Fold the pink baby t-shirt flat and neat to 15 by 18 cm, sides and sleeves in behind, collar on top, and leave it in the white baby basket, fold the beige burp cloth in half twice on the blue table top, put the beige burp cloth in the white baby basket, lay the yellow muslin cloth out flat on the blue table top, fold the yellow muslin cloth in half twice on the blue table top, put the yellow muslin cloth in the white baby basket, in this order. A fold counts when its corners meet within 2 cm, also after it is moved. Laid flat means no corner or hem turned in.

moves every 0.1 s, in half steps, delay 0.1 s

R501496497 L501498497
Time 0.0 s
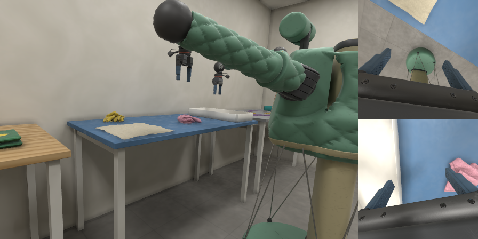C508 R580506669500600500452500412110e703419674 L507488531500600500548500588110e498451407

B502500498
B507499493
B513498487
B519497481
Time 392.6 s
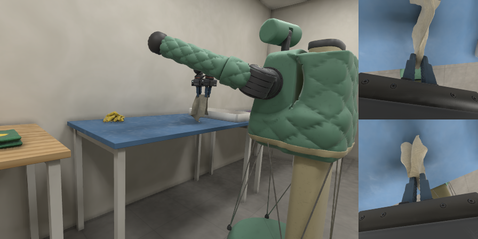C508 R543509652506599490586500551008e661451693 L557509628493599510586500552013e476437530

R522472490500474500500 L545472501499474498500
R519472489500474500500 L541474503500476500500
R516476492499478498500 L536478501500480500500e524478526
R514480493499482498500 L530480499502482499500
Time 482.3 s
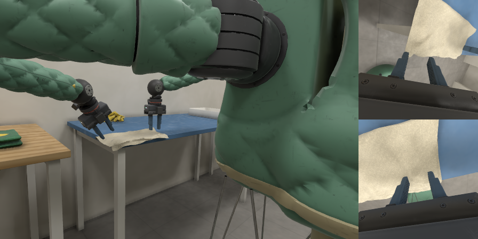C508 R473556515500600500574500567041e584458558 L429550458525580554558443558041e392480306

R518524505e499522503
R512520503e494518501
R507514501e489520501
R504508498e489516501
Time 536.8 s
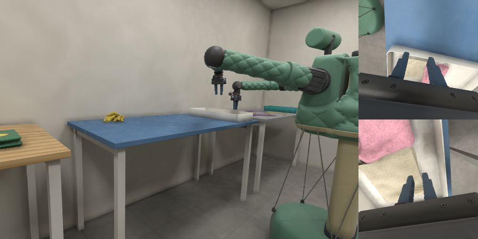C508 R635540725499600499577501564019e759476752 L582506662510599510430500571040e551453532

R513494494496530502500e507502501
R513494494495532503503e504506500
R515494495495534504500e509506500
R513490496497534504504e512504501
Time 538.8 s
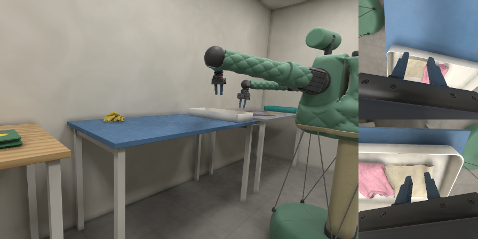C508 R648534720486598487582504443030e780476753 L582506662510599510430500571040e551453532

R509496496496520500500
R505496497497512499500
R503496496
hold
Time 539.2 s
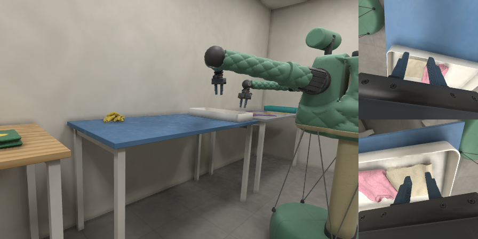C508 R649534720485598486576502435030e781477752 L582506662510599510430500571040e551453532

hold
hold
R502508490503502496493
R501522479509504491479
R502538466514504487500
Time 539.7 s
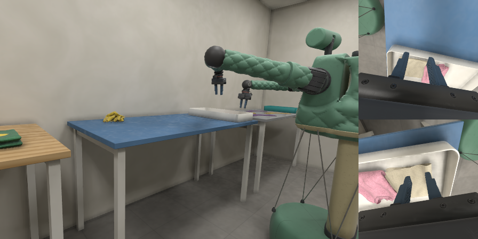C508 R650537718488599489575501434029e779477753 L582506662510599510430500571040e551453532

R501546460516506483471e435502502
R502552462515506484500e438506501
R501550469510504489500e447512501
R502548477506502493500e462520500
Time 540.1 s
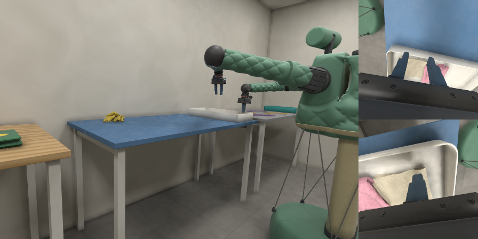C508 R649550709500600499572500431000e768478753 L581507662510599510430500571040e551453533

R502536486
R504534489
R502528495
R501522497
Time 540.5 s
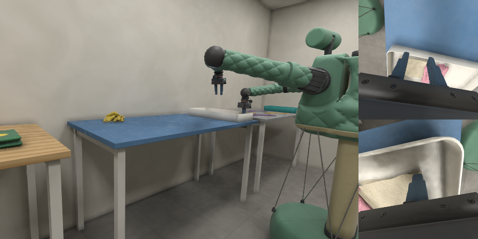C508 R650557708500600500572500431000e766481753 L582506662510599510430500571040e551453532

R502516499
R502510499
R502506499
R502502499
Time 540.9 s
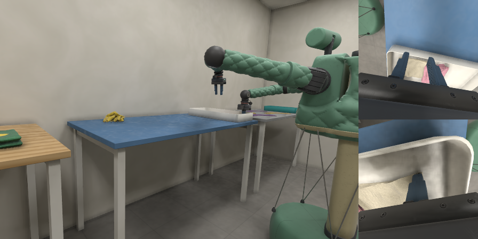C508 R649560708500600500572500431000e766483753 L581507662510599510430500571040e551453532

R502498499
R502486499
R502470499
R502446508495500504500
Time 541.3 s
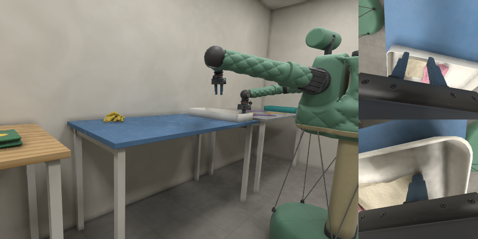C508 R649557708500600500572500431000e766482753 L581507662510599510430500571040e551453532

R501426521491500509515e528476502
R503416534489500514500
R504418540487500515530
R503432539485496516500
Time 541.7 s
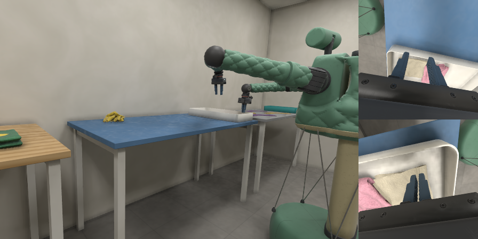C508 R650539716490599490573501431030e776477753 L582506662510599510430500571040e551453532

R499450529487492515500
R499472516
hold
hold
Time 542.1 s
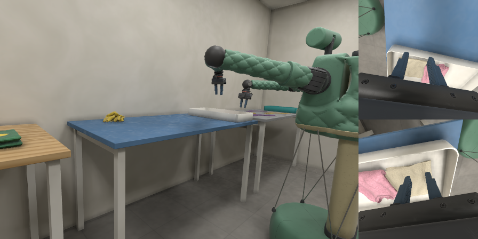C508 R649534719485598486575502433030e781477752 L582507662510599510430500571040e551453532

hold
hold
hold
hold
B500504500
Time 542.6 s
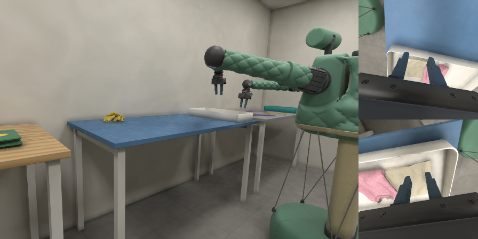C508 R650534719485598486575502433030e782477752 L582506662510599510430500571040e551453533

B500508500
B501513500
B501517500
R498496496500500500500 B501521500
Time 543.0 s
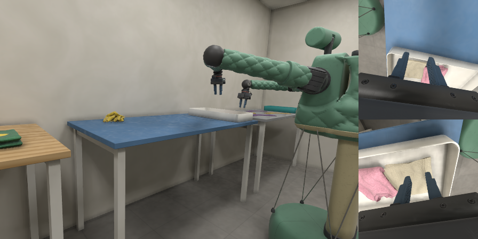C508 R646534715485598486575502433030e777477749 L578506659510599510430500571040e547453529

B502525500
B502529500
B502533500
B502537501
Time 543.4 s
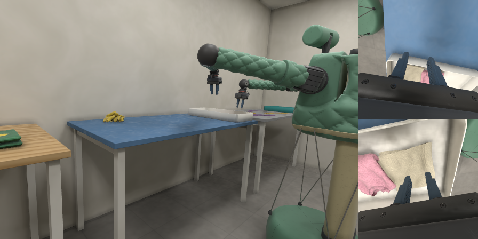C508 R636534707485598485575502433030e768477741 L568506651510599510430500571040e537453521

B502541501
B502543500
B502547500
R502498499 B503551501
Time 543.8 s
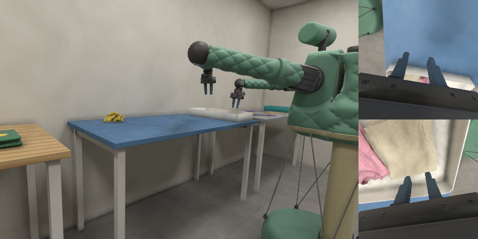C508 R622534694485598485575502433030e754477728 L554506638510599510430500571040e523453508

B503552501
B503555500
B503558500
B503560501
